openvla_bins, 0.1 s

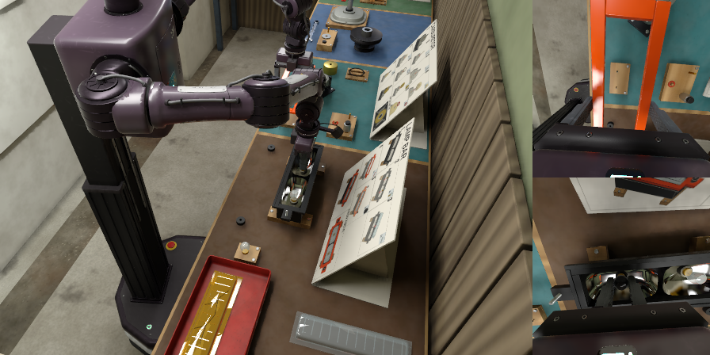R 117 -46 1273, 0 70 72, -28 69 -67, 25. L 91 -312 1406, 0 70 72, 96 20 -19, 97. Base. Camera 950, 0 -70 -72

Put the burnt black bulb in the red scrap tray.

128 128 128 128 128 128 48 128 128 128 128 128 128 205 128 128 128
